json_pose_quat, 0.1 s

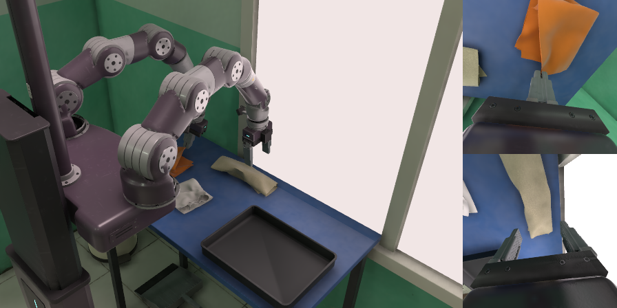R 573 -81 114, 7 0 -100, 100 1 7, 78. L 511 197 59, -7 23 -97, -28 93 24, 2. Base. Camera -444 -913 1041, 60 56 -58, 69 -72 1
{"right": {"position": [0.573, -0.081, 0.114], "rotation": [0.024, 0.703, 0.710, 0.026], "gripper": 0.078}, "left": {"position": [0.511, 0.197, 0.059], "rotation": [0.016, 0.146, -0.982, -0.120], "gripper": 0.002}, "base": [0.000, 0.000, 0.000]}

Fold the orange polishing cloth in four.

{"right": {"position": [0.573, -0.080, 0.114]}, "left": {"position": [0.510, 0.194, 0.057], "rotation": [0.015, 0.137, -0.982, -0.127], "gripper": 0.000}}
